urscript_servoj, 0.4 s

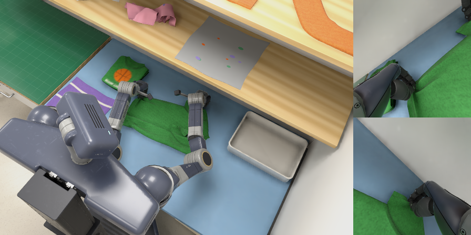R joints 10 58 -58 45 30 -52 26, 695 -94 817, 1 0 -100, 99 12 1, 0, tips 13 51 120, 20 56 126, 4 53 124, -13 50 122, -28 51 109. L joints -42 36 57 81 -24 -63 -10, 589 172 815, 1 0 -100, -99 -12 -1, 0, tips 16 -49 120, 18 -58 126, 4 -52 124, -13 -50 122, -28 -52 110. Torso joints 579. Base. Camera -202 -395 2224, 47 22 -86, 50 -87 6
servoj([0.1769, 1.0046, -1.0183, 0.7844, 0.5321, -0.9004, 0.4539]) # right
rq_move(255) # right
set_thumb([0.013, 0.051, 0.120]) # right
set_index([0.020, 0.056, 0.126]) # right
set_middle([0.004, 0.053, 0.124]) # right
set_ring([-0.013, 0.050, 0.122]) # right
set_little([-0.028, 0.051, 0.109]) # right
servoj([-0.7342, 0.6258, 1.0032, 1.4098, -0.4158, -1.1035, -0.1717]) # left
rq_move(255) # left
set_thumb([0.016, -0.049, 0.120]) # left
set_index([0.018, -0.058, 0.126]) # left
set_middle([0.004, -0.052, 0.124]) # left
set_ring([-0.013, -0.050, 0.122]) # left
set_little([-0.028, -0.052, 0.110]) # left
set_torso([0.579])
set_base([0.000, 0.000, 0.0000])

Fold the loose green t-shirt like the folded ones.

servoj([0.2258, 0.9881, -1.0237, 0.9025, 0.5037, -0.9702, 0.4799]) # right
set_thumb([0.020, 0.073, 0.106]) # right
set_index([0.020, 0.034, 0.116]) # right
set_middle([0.004, 0.046, 0.120]) # right
set_ring([-0.013, 0.051, 0.122]) # right
servoj([-0.7480, 0.6111, 1.0041, 1.4410, -0.4112, -1.1137, -0.1717]) # left
set_thumb([0.020, -0.072, 0.107]) # left
set_index([0.020, -0.036, 0.116]) # left
set_middle([0.004, -0.046, 0.120]) # left
set_little([-0.028, -0.051, 0.110]) # left
